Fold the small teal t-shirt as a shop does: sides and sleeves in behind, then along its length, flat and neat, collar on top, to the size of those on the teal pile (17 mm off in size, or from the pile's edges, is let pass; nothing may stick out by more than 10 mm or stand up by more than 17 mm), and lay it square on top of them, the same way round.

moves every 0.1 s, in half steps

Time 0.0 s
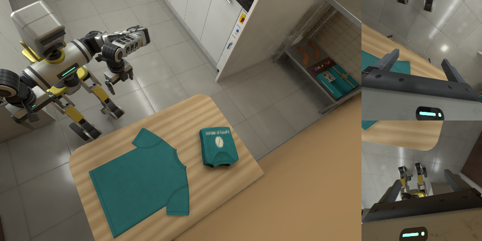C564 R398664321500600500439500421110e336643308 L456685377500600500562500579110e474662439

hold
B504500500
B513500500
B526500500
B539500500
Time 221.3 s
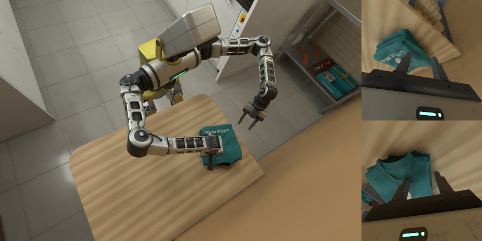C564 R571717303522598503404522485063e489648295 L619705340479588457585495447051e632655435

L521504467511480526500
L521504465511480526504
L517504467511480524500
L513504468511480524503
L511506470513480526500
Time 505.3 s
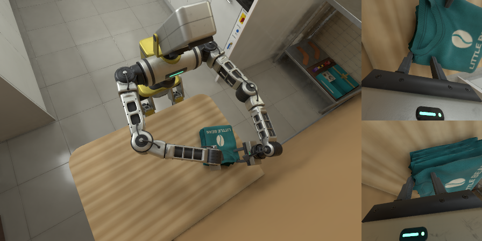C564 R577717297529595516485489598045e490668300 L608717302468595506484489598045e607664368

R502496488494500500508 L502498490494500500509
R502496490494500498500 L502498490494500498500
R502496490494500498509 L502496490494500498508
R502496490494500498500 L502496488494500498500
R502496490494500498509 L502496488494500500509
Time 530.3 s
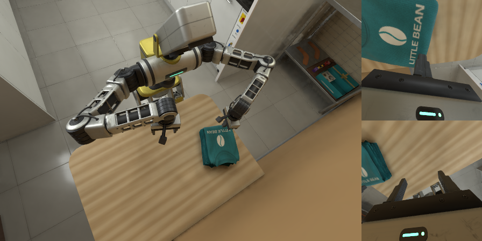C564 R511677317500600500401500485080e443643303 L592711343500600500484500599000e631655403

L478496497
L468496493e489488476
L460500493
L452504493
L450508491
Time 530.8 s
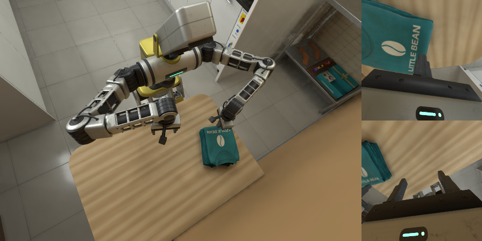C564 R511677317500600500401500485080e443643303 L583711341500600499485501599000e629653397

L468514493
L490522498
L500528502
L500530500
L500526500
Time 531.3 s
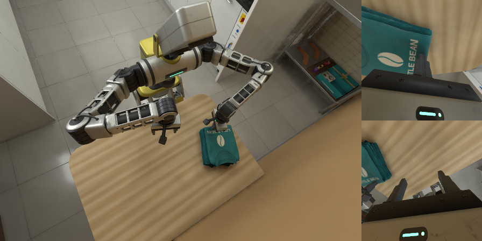C564 R511677317500600500401500485080e443643303 L579717340500600500485500599000e627656393

L500520500
L500514500
L500510500
hold
hold
L500508500
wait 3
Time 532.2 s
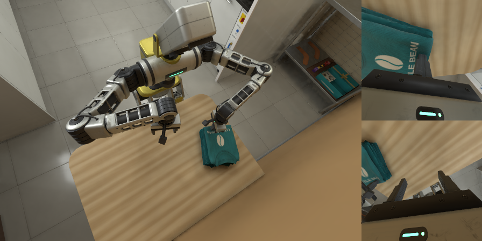C564 R511677317500600500401500485080e442643303 L578719340500600499485501599000e627658393

L502500500
L502490500
L500476500
L500464500
L500466500
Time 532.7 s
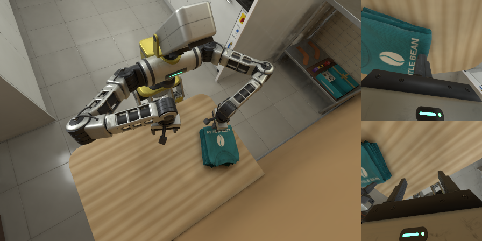C564 R511677317500600500401500485080e442643303 L579714340500600499485501599000e627656393

L500474498500500500529
L492484488
L485490478502500498540
L483496470502500496525
L481500469500500496524
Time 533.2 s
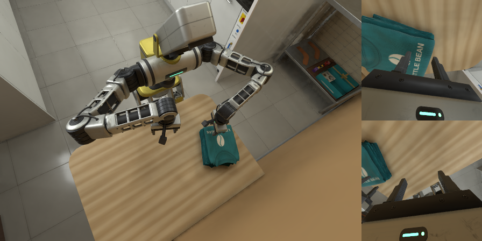C564 R511677317500600500401500485080e443643303 L575710335502600500485500599069e624653389

L481502467500500496500
L479502465500500496519
L477504463500500496500
L479506465e471496465
L487512478500500498500e481498479
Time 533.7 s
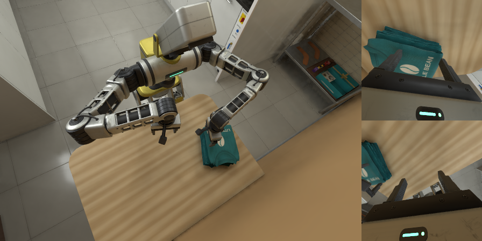C564 R511677317500600500401500485080e443642303 L570712326505600501485500599096e617653378

L496520492
L500528500
L500530500
L500528500
L500522500
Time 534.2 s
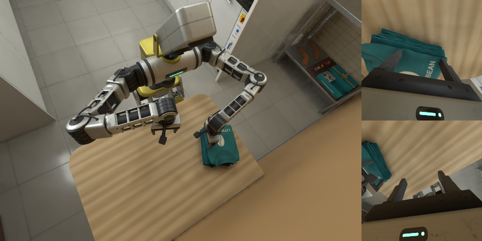C564 R511677317500600500401500485080e442643303 L570719325506600501485500599096e616656377

L500514502
L500510502
hold
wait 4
L500506500
L500498500
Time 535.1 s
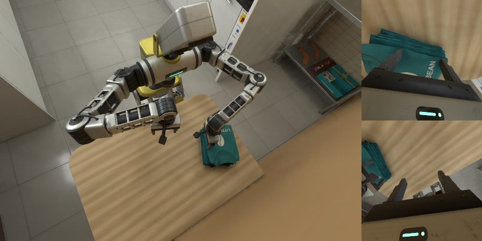C564 R511677317500600500401500485080e442643303 L570720325506600500485501599096e616656377

L500488500
L500476500
L500466502
L500466502
L500474500
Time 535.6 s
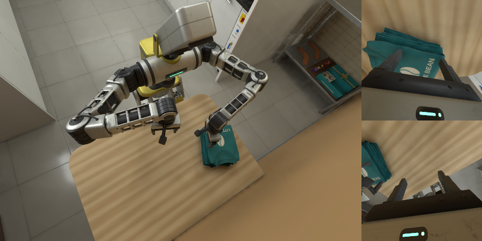C564 R511677317500600500401500485080e442643303 L570713326506600500485500599096e616653378

L500486498
L500496500
hold
hold
L500498500500498500479
L500496498500498502460
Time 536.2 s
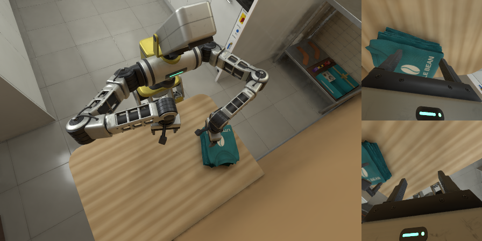C564 R511677317500600500401500485080e442642303 L570711326506600501484500599084e616652378

L500496498500500502468
L500500500500500500500
L500500500
L500500500500500500474
L500502500
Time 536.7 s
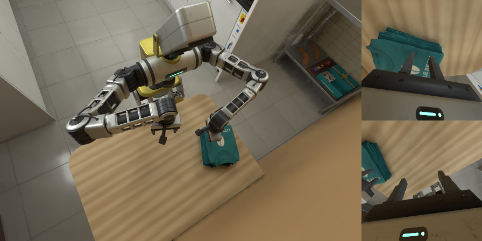C564 R511677317500600500401500485080e442643303 L570711325505600501484500599037e616652378

L500506500
L500514500
L500522500
L498528500
L498530500
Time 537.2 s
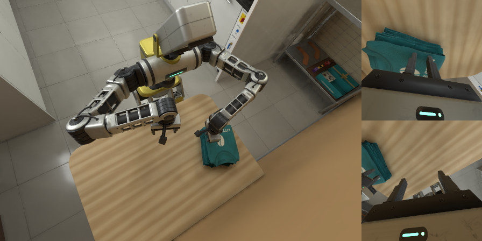C564 R511677317500600500401500485080e442643303 L569715325505600501484500599026e616655377

L500528500
L500522500
L500514500
L500510500
hold
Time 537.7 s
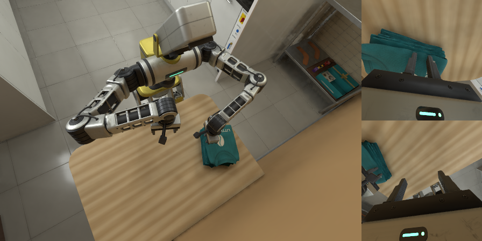C564 R511677317500600500401500485080e442642303 L569719325505600500484500599026e616657377

hold
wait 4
L500500500
L500490500
L500476500
L500464500
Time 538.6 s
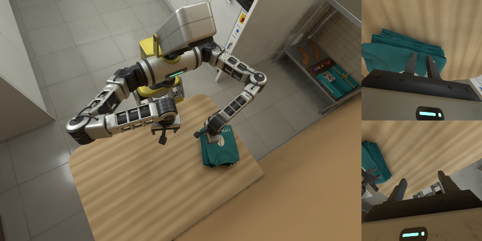C564 R511677317500600500401500485080e442643303 L569717325505600501484500599026e616656377

L500466500
L502474500
hold
L500496500
hold
hold
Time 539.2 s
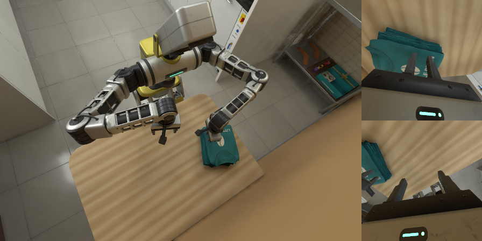C564 R511677317500600500401500485080e442642303 L570711325505600501484500599026e616653378

L506486504500506500505
L512472506500512500509
L518468507500516500500
L520472509502518500505
L522472509500518502500
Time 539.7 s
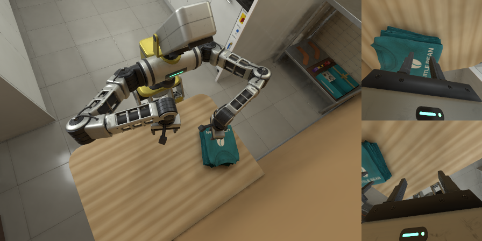C564 R511677317500600500401500485080e442643303 L573706327505600500494500600040e618650381

L524472507500520502505
L528472509500522500500
L528474509500522500505e513484524
L530474511500524502500
L534474513502528502506
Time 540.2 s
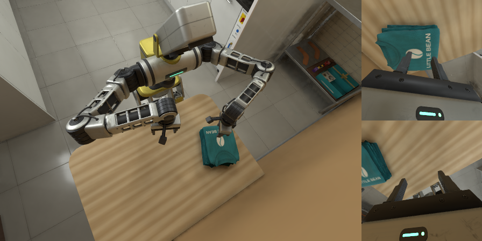C564 R511677317500600500401500485080e442643303 L581697330504600499517500599050e622647387

L538474515502530502500
L542474515500532502506
L546476517500536502500
L548476517502536502505
L548478517502536502500
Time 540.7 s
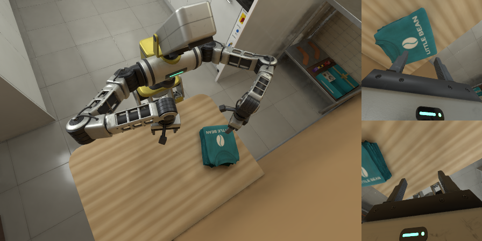C564 R511677317500600500401500485080e442643303 L593690334501600499547500588067e627647396

L546480517502536502503
L542482515500534502500
L540484515500532500500
L538486513500530500500
L536488513500528500504
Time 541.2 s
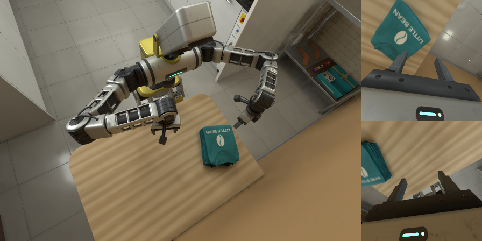C564 R511677317500600500401500485080e442643303 L604686338500600500571500571070e630648403

L536488511500526500500
L534490511502526498500
L534490511502526498500
L532490511500526500504
L532490511500524500500
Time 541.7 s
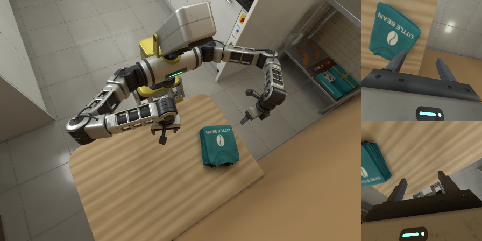C564 R511677317500600500401500485080e442643303 L614682341500600500588500548078e632648408

L532490509500524500500
L530492509500524500500
L528494509500522500500e502494516
L528494509500520500500
L526494509500520500500
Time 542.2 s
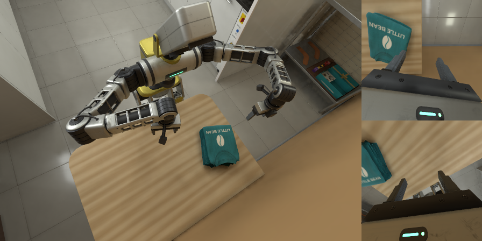C564 R511677317500600500401500485080e442642303 L623680344500600500596500528078e632648411

L526498509500520500500
L524498507500518500500
L514498504
hold
hold
hold
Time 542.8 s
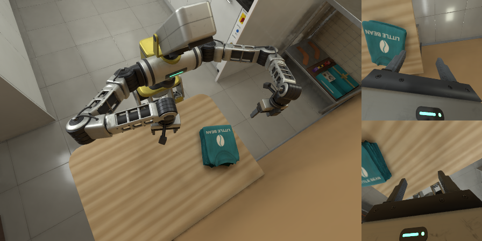C564 R511677317500600500401500485080e442643303 L628680345500600500599500516078e633648413

hold
hold
L500500500500502500500
hold
hold
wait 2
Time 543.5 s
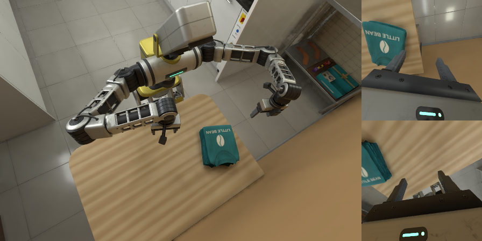C564 R511677317500600500401500485080e442643303 L628679345500600500599500515078e633648413

hold
hold
hold
hold
hold
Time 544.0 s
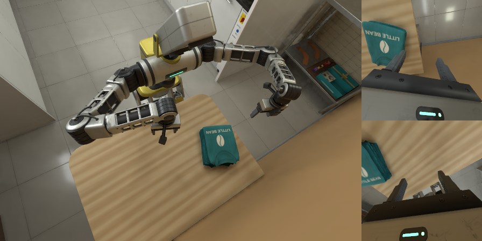C564 R511677317500600500401500485080e442643303 L628680345500600500599500515078e633648413

done
